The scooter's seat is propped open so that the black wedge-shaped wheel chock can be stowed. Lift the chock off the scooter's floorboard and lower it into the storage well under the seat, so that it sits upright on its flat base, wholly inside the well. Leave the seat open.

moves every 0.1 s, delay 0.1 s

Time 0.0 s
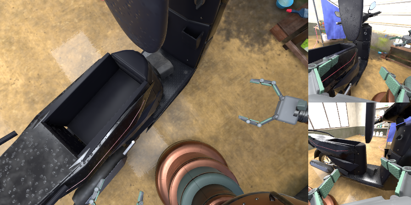C582 R590684285412533533527479594138e672613191 L472680203528528592593514467138e500619083

hold
R500501500 L500501500
R500504500e499504499 L500504500e501504500
R500508500e498509499 L500508500e501508501
R500513500e498514499 L500513500e501514501
R500518500e498519499 L500518500e501519501
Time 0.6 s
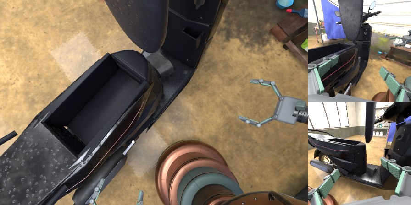C582 R590685285412533533527479594138e672614191 L472682203528528592593514467138e500620083

R500523500e498524499 L500523500e501524501
R500528500e497528499 L500528500e502528501
R500533500e496531500 L500532500e502530503
R500536500e494532500 L500536500e502531504
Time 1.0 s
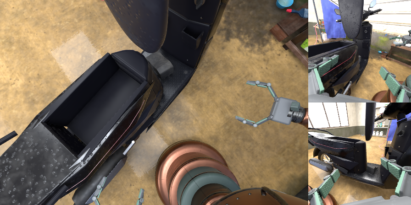C582 R590693285412533533527479594138e671621191 L472689203528528592593514467138e500626083

R500535500e494531501 L500535500e501531504
R500532500e496530500 L500533500e501529503
R500530500e497528500 L500530500e501528501
R500529500e498528500 L500530499e501528501
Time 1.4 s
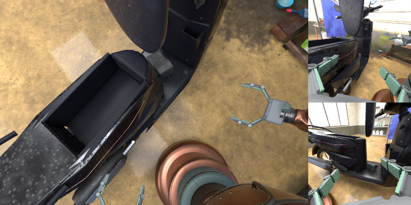C582 R590703285412533533527479594138e670630191 L472700203528528592594514467138e501636084

R500530500e498528500 L501530500e501528501
R500529500e498527500 L500529500e500528501
R500530500e497528500 L500530500e500528501
R501529499e498527499 L500529500e500528501
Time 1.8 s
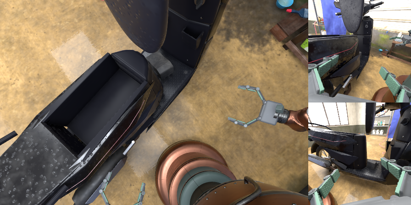C582 R590713285412533533527479594138e669639191 L472709203528528592594514467138e501645085

R500530499e497528500 L500530500e501528501
R500529499e497527500 L500529500e501528501
R500531500e496528500 L500530500e501528502
R500530500e496527500 L500530500e501528502
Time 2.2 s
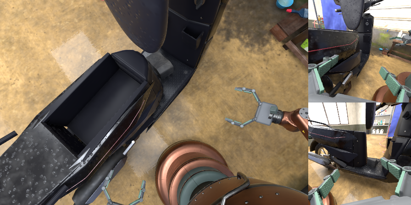C582 R590722284412533533527479594138e668647191 L472718203528528592593514467138e501653085

R500529500e497527500 L500529500e500527502
R500530500e496527500 L500530500e500527502
R500529500e496526501 L500529500e500527502
R500529500499500500500e496526501 L500529500499500499500e501526502
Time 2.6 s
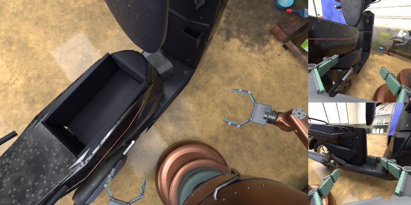C582 R590731284412533533527479594138e667656192 L472727203528528592593514467138e501662086

R501528500e497525501 L500528500e501526502
R500528500e496526501 L501529500e501526502
R500529500e496526501 L500530499500500500500e500526502
R500529500e496526500 L500529500e500526502
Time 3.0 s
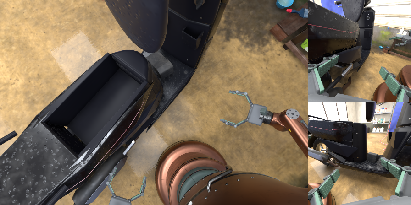C582 R590740284412533533527480594138e666664192 L472736203528528592594513467138e501670086

R500530500e495526501 L500529500e500527503
R500530500e495526501 L500529500e501526503
R500529500e495526501 L500529500e501526503
R500529500e495526501 L500529500e500526503
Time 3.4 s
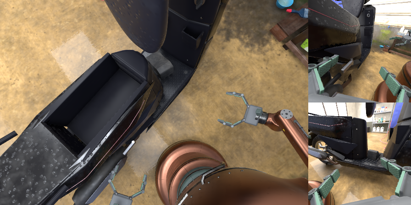C582 R590749284412533533527480594138e664672192 L472745203528528592594513467138e501678087

R500529500e494526501 L500529500e500526503
R500529500e494526501 L500529500e501526504
R500529500e494525501 L500528500e501525504
R500527500e494524501 L500527500e501525504
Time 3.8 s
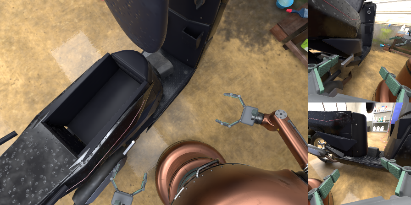C582 R590758284412533533527480594138e662680193 L472754203528528592594513467138e501686088

R500526500e495524501 L500526500e501524503
R500523501501500500500e496523500 L500524500e501523502
R500520501e496520500 L500520501e501520501
R499514501e496515499 L500515501e501516501
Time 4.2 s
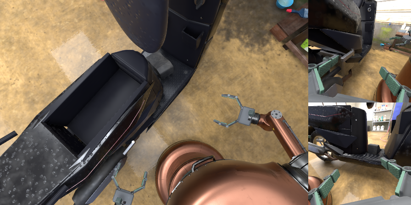C582 R590766285412533533527479594138e661687193 L472762203528528592594513467138e501693089

R499509500 L499509501
L499504500501500501500
hold
hold
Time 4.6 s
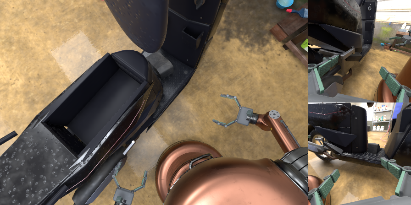C582 R590768285412533533527479594138e660691193 L472764203528528592593514467138e502697089

L500501500
hold
hold
R495503506503497497476
R489505513507493495500
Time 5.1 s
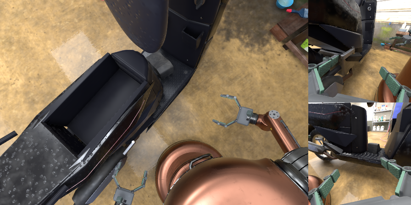C582 R590768285412533533527479594138e660691193 L472765203528528592593514467138e502697090

R482507521511488492500
R478509525513485490500
R476509527514484488500
R475509528515483487500
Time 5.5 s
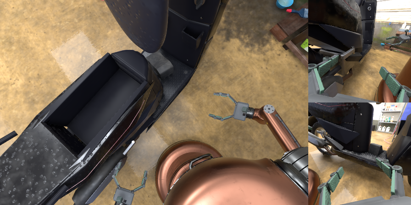C582 R585771291411537526514467593114e660694200 L472765203528528592593514467138e502697090

R475509529516483487500
R475509529516483487500
R475508528516483487500
R475507528516483486500
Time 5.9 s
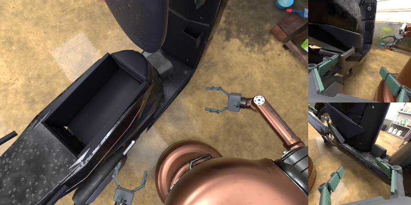C582 R577774299413545517492452587114e661697214 L472765203528528592593514467138e502697090

R476507528516483486500
R476506527516483486500
R476506526515483487500
R476505526516484487500
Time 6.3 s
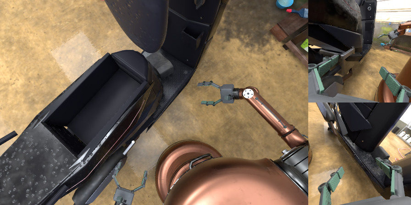C582 R570776308417556510469441575114e661699228 L472765203528528592593514467138e502697090

R477505526516484487500
R477504526516484487500
R477504526516484486500
R477503525516483486500
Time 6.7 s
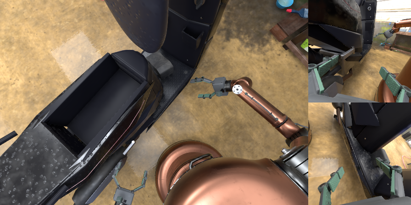C582 R562777316424565506449436557114e658701240 L472765203528528592593514467138e502697090

R477502524516483486500
R477501524516483487500
R477501524516484487500
R477501524516484487500
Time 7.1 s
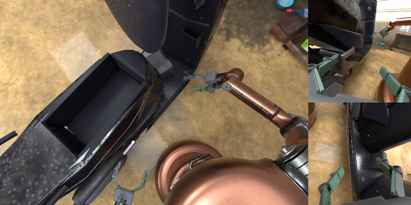C582 R555778323434575505431437535114e653701252 L472765203528528592593514467138e502697090

R477500524517484486500
R477499524517484486500
R476498523517484486500
R476497523517485486500
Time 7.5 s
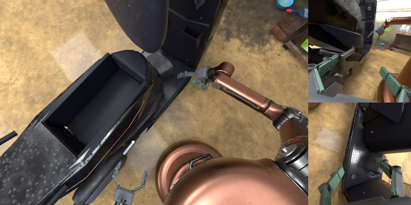C582 R548778331444583508418444511114e646702262 L472765203528528592593514467138e502697090

R475496522516485486500
R475496522516485486500
R474495522517485486500
R474495521517485486500
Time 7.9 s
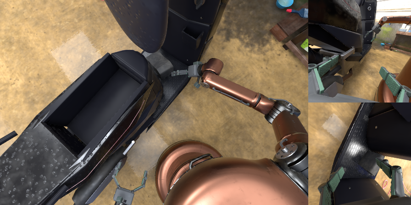C582 R541777338455588514411457489114e638703270 L472765203528528592593514467138e502697090

R473494521517485486500
R473493521517485486500
R472492520517485486500
R473491520517486486500
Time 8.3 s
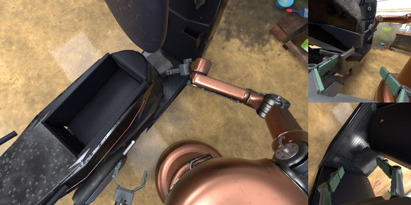C582 R532775345467591525409477465114e627703279 L472765203528528592593514467138e502697090

R473491519516486486500
R475491518515488487500
R478492515513489489500
R482494512511491491500
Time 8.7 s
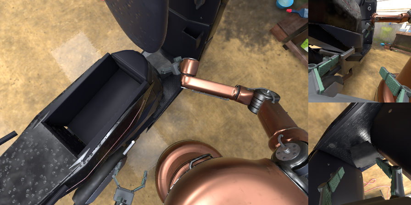C582 R525773350475591535412495452114e619703284 L472765203528528592593514467138e502697090

R488495508508494494500
hold
hold
hold
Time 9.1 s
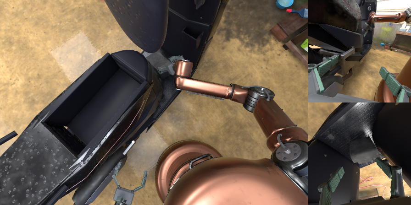C582 R521772353479589541416505446114e614702286 L472765203528528592593514467138e502697090

hold
R491507507
R483514515
R472523524
R467528529500499500500
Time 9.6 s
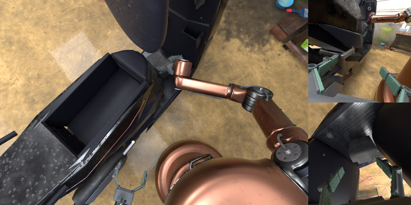C582 R519773354479589541416505446114e611702287 L472765203528528592593514467138e502697090

R466532530
R470534527
R481536518
R492536509
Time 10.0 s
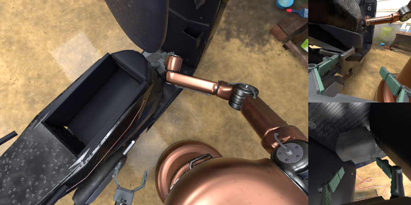C582 R509783363479589540416505446114e595702289 L472765203528528592593514467138e502697090

R501535502
R504531500
R504524499
R504518499e495502498
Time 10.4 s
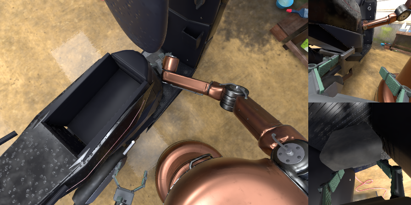C582 R508793366479589540416505446114e587703288 L472765203528528592593514467138e502697090

hold
hold
R501502500
R500500500500500500471
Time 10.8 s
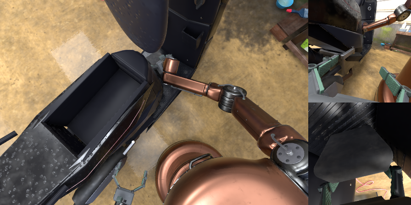C582 R508798365479589541416505446114e586703287 L472765203528528592593514467138e502697090

hold
hold
hold
hold
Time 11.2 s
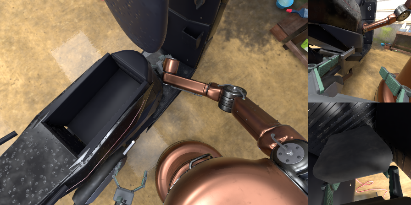C582 R508798365478589540416504445102e586703287 L472765203528528592593514467138e502697090

hold
R503499501
R503491501
R504480501500499500500
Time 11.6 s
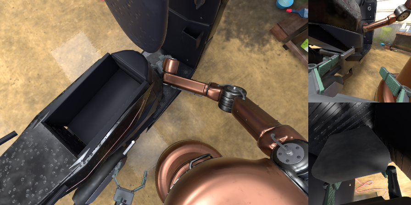C582 R508798365478589540416504445100e586703287 L472765203528528592593514467138e502697090

R505465498500497500500
R506454495499495500500
R510450493499494500500
R511454492499494500500
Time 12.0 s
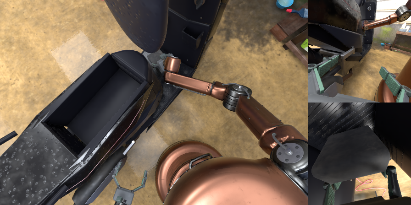C582 R510790365478589540417505444099e592703289 L472765203528528592593514467138e502697090

R509466494
R505480496
hold
hold
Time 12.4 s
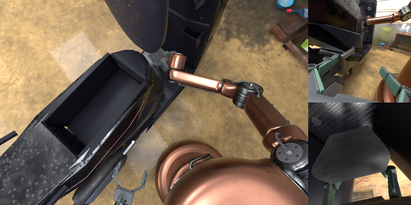C582 R512779363475589538420504440099e602701291 L472765203528528592593514467138e502697090

hold
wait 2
R500497500499500500500
R503489497499499500500
R508473491499497500500e522492507
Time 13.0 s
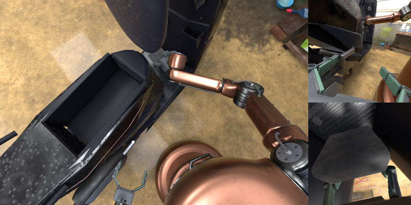C582 R513779363475589538420504440099e602701291 L472765203528528592593514467138e502697090

R514456485499494500500e537486510
R519441480498490501500e548480512
R522433477498488501500e552474514
R524428475498486501500e553468515
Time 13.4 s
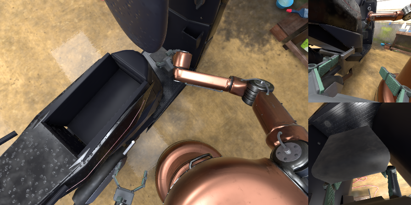C582 R516766359472589536424503435099e611698293 L472765203528528592593514467138e502697090

R524427474498485501500e551464515
R524427474497484501500e549460515
R523427473497484501500e546457515
R523427472497484500500
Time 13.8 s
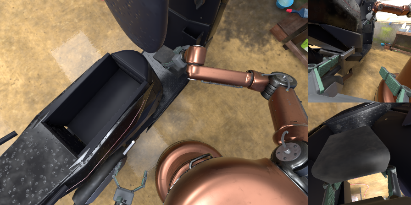C582 R523745351466589530435500424099e627688297 L472765203528528592593514467138e502697090

R522426470498484501500
R522426470498484501500
R521427468498483501500
R520427468498483501500
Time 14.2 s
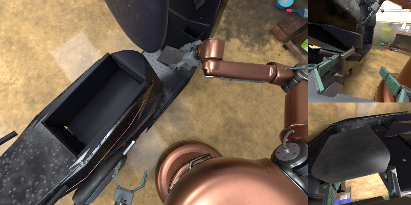C582 R530723342460589522449498414099e640674301 L472765203528527592593514467138e502697090

R515428465497483500500
R509429462497483501500
R499432458497482501500
R487436454498481501500
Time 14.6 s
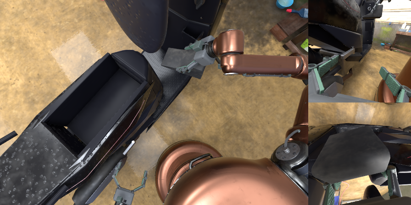C582 R534702332456589512464495407099e649659303 L472765203528527592593514467138e502697090

R474443452498481501500
R462451450498482501500
R453460450497483501500
R446468451497484501500
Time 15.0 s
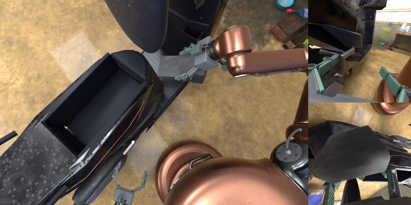C582 R527685318454589502483493402099e645650308 L472765203528528592593514467138e502697090

R440475453497484501500
R436480456498485502500
R433483460498485502500
R431486463498485502500
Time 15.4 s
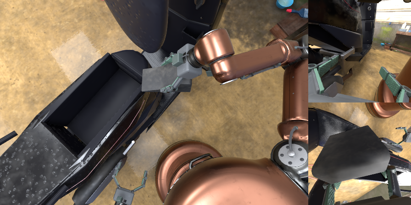C582 R508678304453588492500491400099e625653318 L472765203528528592593514467138e502697090

R428489467498485502500
R426492471498484502500
R425495475499484502500
R424497478499484502500
